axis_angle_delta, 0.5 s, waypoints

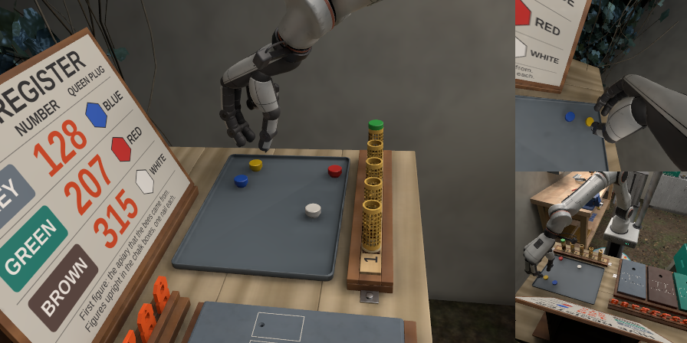R 759 -279 72, 3 -2 -100, 89 -44 3, 26, tips 21 43 176, 34 90 178, 8 90 177, -14 57 94, -30 55 85. Camera 479 542 498, 28 -82 -50, -96 -27 -9

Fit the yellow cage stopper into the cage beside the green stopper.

position: 0.0 0.0 -4.5; gripper: 2.6; thumb: 0.0 0.0 0.0; index: 0.0 0.0 0.0; middle: 0.0 -0.1 0.0; ring: 0.0 0.0 0.0; little: 0.0 0.0 0.0
